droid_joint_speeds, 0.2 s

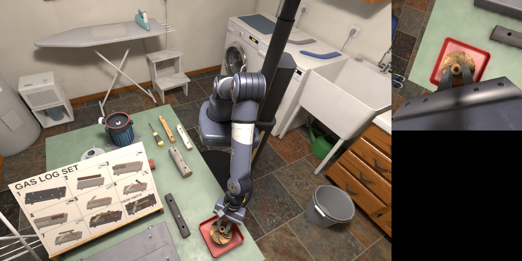R joints -94 59 83 -36 19 -121, 62 568 852, 16 39 -91, 92 -39 0, 24. Torso joints 572. Base. Camera 197 848 1724, 0 -68 -74, -100 -4 5

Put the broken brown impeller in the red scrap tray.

[0.01, 0.23, -0.07, -0.32, -0.13, 0.33, 1.00, 0.000, 0.000, 0.000, 0.00]
